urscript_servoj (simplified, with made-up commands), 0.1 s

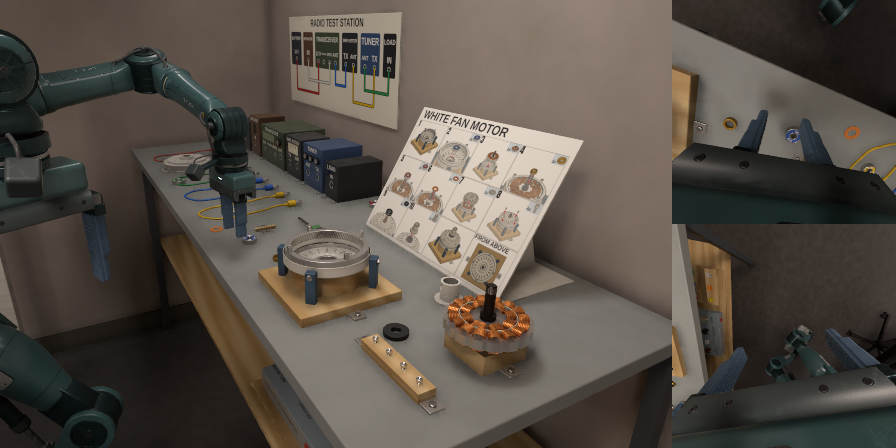R joints 119 75 -101 120 -75 101 -90, 360 -327 197, 0 0 -100, -70 -71 0, 110. L joints 103 37 -114 94 -80 75 -95, 490 186 57, -1 1 -100, -53 85 2, 44. Torso joints 323. Base. Camera 606 -792 436, 9 93 -36, 100 -9 0
right: servoj([2.0749, 1.3066, -1.7644, 2.0893, -1.3131, 1.7568, -1.5727])
right: rq_move(0)
left: servoj([1.7912, 0.6497, -1.9870, 1.6350, -1.4020, 1.3004, -1.6559])
left: rq_move(152)
set_torso([0.323])
set_base([0.000, 0.000, 0.0000])

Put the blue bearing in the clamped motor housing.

right: servoj([2.0751, 1.3052, -1.7645, 2.0886, -1.3127, 1.7570, -1.5726])
left: servoj([1.7704, 0.6542, -1.9947, 1.6272, -1.4207, 1.2790, -1.6635])
